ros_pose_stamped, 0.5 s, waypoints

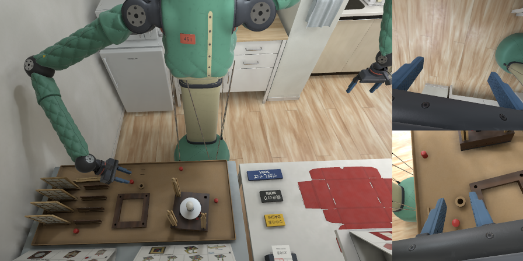R 568 -359 147, 2 69 -72, 100 -1 2, 40. L 149 848 316, 0 0 -100, 0 -100 0, 110. Base. Camera 982 24 1146, -57 -4 -82, -2 100 -3
right_pose: {position: {x: 0.5681, y: -0.3592, z: 0.1470}, orientation: {x: -0.655, y: -0.657, z: -0.272, w: 0.257}}
right_gripper: {position: 0.0401}
left_pose: {position: {x: 0.1493, y: 0.8479, z: 0.3160}, orientation: {x: 1.000, y: 0.000, z: -0.001, w: 0.001}}
left_gripper: {position: 0.1100}
base: {forward: 0.0000, left: 0.0000, turn_left: 0.000}

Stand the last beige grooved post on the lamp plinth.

right_pose: {position: {x: 0.5241, y: -0.5273, z: 0.0681}, orientation: {x: -0.666, y: -0.713, z: -0.151, w: 0.158}}
left_pose: {position: {x: 0.1493, y: 0.8472, z: 0.3164}, orientation: {x: 1.000, y: 0.000, z: -0.001, w: 0.001}}
